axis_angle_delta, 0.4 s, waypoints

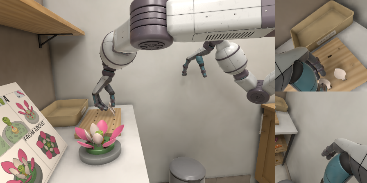R 685 -113 1021, 0 0 -100, 100 0 0, 119, tips 21 -14 152, 30 130 154, 6 130 155. L 888 396 880, -22 -28 -93, -54 -76 36, 20, tips 21 -38 153, 34 -78 154, 9 -78 154. Base. Camera 110 858 1151, 74 -64 -21, -66 -75 -2

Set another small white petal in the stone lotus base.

right position: -0.1 0.0 0.0; rotation: -0.97 -0.20 -0.15 0.1; thumb: 0.0 0.0 0.0
left position: -0.1 -0.1 -0.2; rotation: 0.33 -0.93 0.15 0.2; gripper: 2.0; thumb: 0.0 0.0 0.0; index: 0.0 0.0 0.0; middle: 0.0 0.0 0.0
base: 0.0 0.0 0.0
